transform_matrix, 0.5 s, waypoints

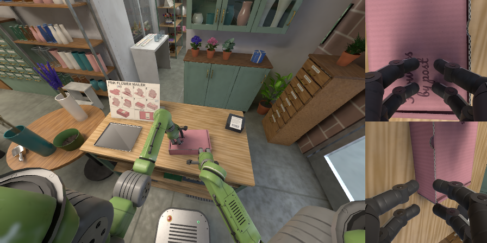R 410 -78 128, 64 3 -77, 77 4 64, 16, tips 18 -16 146, 18 16 146, -18 16 147, -18 -17 147. L 524 66 99, 13 -30 -95, -99 -4 -12, 17, tips 18 17 146, 18 -16 146, -18 -17 146, -18 16 148. Base. Camera 106 6 766, 65 6 -76, 9 -100 0
right matrix: -0.047 0.767 0.640 0.410 0.999 0.036 0.030 -0.078 0.000 0.641 -0.768 0.128; gripper: 0.016; thumb: 0.018 -0.016 0.146; index: 0.018 0.016 0.146; middle: -0.018 0.016 0.147; ring: -0.018 -0.017 0.147
left matrix: 0.005 -0.992 0.128 0.524 -0.954 -0.044 -0.297 0.066 0.300 -0.120 -0.946 0.099; gripper: 0.017; thumb: 0.018 0.017 0.146; index: 0.018 -0.016 0.146; middle: -0.018 -0.017 0.146; ring: -0.018 0.016 0.148
base: 0.000 0.000 0.000

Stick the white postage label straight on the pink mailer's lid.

right matrix: -0.047 0.767 0.640 0.411 0.999 0.036 0.030 -0.078 0.000 0.641 -0.768 0.128; index: 0.018 0.016 0.147
left matrix: 0.002 -0.991 0.131 0.523 -0.952 -0.042 -0.305 0.094 0.307 -0.124 -0.943 0.163; thumb: 0.018 0.016 0.146; ring: -0.018 0.017 0.147
